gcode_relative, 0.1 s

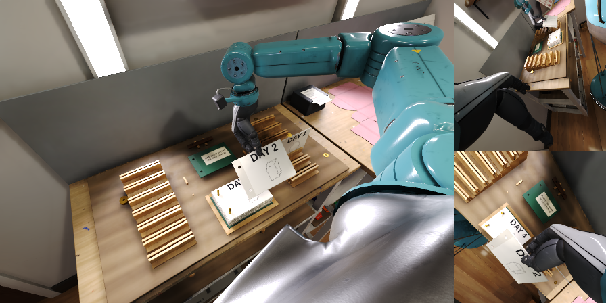R 333 -357 991, -78 -1 -63, 62 -12 -77, 0, tips 17 42 123, 22 55 125, 4 54 124. L 362 331 1055, 0 0 -100, -49 87 0, 96, tips 15 12 123, 21 -106 124, 4 -106 125. Base. Head -42 48. Camera 118 -53 1389, 50 -45 -74, -67 -74 0

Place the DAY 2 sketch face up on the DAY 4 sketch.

T1 G91 G1 X8.6 Y10.0 Z-11.8 A2.2 B6.0 C0.1 S0.1
